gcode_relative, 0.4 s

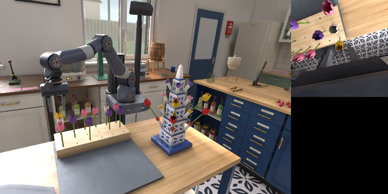R 370 -500 201, 0 1 -100, 0 -100 -1, 45. Base. Camera 1230 -529 553, -81 49 -34, 50 86 5

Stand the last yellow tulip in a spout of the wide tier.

G91 G1 X-3.5 Y2.3 Z-39.4
